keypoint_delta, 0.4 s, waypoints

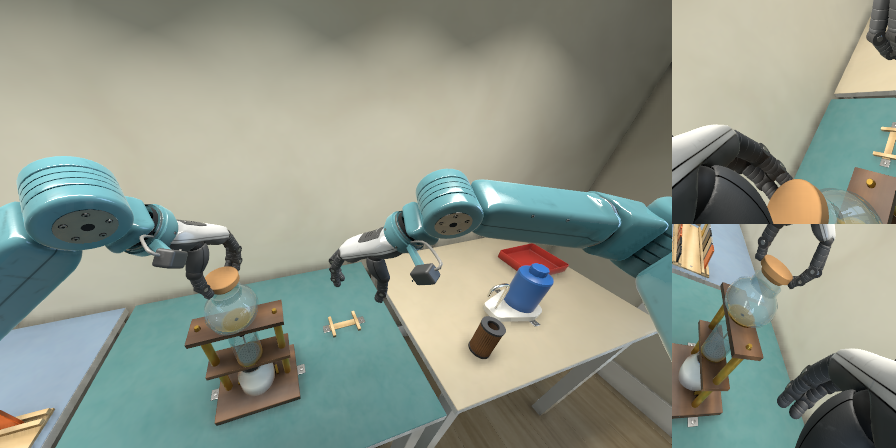R 41 324 294, 0 100 1, -87 0 49, 67, tips 15 6 124, 21 88 126, 4 88 125. L -205 292 288, 0 100 -1, -24 -1 -97, 50, tips 16 -15 124, 22 -80 125, 5 -79 125. Base. Camera 686, 0 53 85, 100 0 0

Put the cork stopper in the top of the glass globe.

R499500501505500497497500501t500499500i500500500m500500500 L499503501505500513498500485t500481497i499512498m500507498 B500500500
